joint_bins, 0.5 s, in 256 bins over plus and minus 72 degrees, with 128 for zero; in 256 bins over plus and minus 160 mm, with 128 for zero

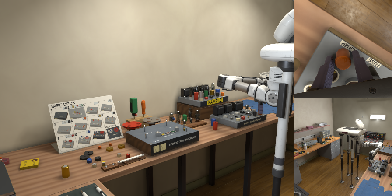R joints -9 98 93 113 -96 -83 32, 547 -335 76, 0 0 -100, -70 71 0, 35. Torso joints 605. Base. Camera -560 1444 610, 81 -55 -21, -57 -82 -3

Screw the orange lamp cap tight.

129 133 131 128 124 133 29 81 126 128 128 128
